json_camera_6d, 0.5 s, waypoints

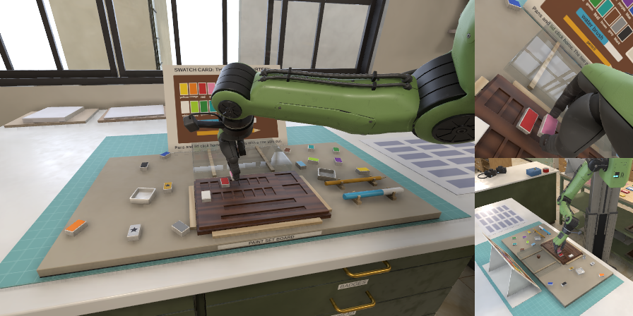R -7 30 546, 16 89 43, -20 -39 90, 14, tips 15 27 124, 16 67 125, 6 45 63, -10 43 56. Camera 337, 1 -90 -44
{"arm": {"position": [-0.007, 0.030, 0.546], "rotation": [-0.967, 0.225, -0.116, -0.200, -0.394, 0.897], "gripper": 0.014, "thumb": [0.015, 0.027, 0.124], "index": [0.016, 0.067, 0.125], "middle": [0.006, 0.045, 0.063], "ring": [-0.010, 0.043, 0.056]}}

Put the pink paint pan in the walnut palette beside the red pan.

{"arm": {"position": [-0.007, 0.045, 0.553], "rotation": [-0.971, 0.206, -0.118, -0.192, -0.386, 0.902], "gripper": 0.000, "thumb": [0.016, 0.039, 0.121], "index": [0.017, 0.055, 0.122], "middle": [0.006, 0.045, 0.063], "ring": [-0.010, 0.042, 0.056]}}
